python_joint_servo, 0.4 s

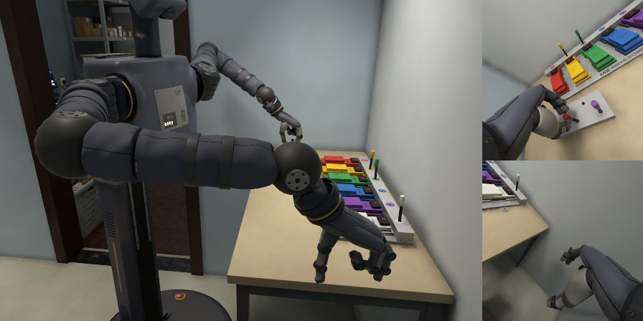R joints 90 47 -96 74 98 -48 -11, 671 -261 982, 0 -1 -100, 82 57 0, 79, tips 15 0 125, 24 93 126, 6 94 126, -10 40 66, -21 39 60. L joints 63 125 -94 130 50 -32 55, 286 529 934, 0 0 -100, -92 -40 0, 17, tips 15 -31 124, 24 -63 126, 7 -63 125, -9 -40 65, -22 -39 59. Torso joints 706. Base. Camera 730 -745 1346, -44 83 -34, 89 46 -1
right.servo_j([1.576, 0.822, -1.675, 1.293, 1.710, -0.840, -0.189])
right.gripper.move(0.079)
right.move_thumb(0.015, 0.000, 0.125)
right.move_index(0.024, 0.093, 0.126)
right.move_middle(0.006, 0.094, 0.126)
right.move_ring(-0.010, 0.040, 0.066)
right.move_little(-0.021, 0.039, 0.060)
left.servo_j([1.100, 2.181, -1.639, 2.265, 0.880, -0.550, 0.952])
left.gripper.move(0.017)
left.move_thumb(0.015, -0.031, 0.124)
left.move_index(0.024, -0.063, 0.126)
left.move_middle(0.007, -0.063, 0.125)
left.move_ring(-0.009, -0.040, 0.065)
left.move_little(-0.022, -0.039, 0.059)
torso.move(0.706)
base.move(0.000, 0.000, 0.000)

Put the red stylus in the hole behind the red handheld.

right.gripper.move(0.080)
left.servo_j([1.123, 2.161, -1.688, 2.254, 0.821, -0.545, 0.988])
left.gripper.move(0.002)
left.move_thumb(0.015, -0.038, 0.124)
left.move_index(0.024, -0.053, 0.126)
left.move_middle(0.007, -0.055, 0.125)
left.move_little(-0.021, -0.039, 0.059)
